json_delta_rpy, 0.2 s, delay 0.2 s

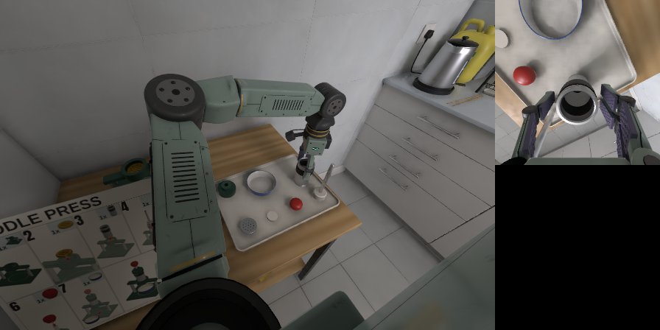R 547 -416 84, 0 0 -100, 83 -56 0, 77. Base. Head -26 47. Camera 228 -36 576, 61 -31 -73, -45 -90 0

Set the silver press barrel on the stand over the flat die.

{}
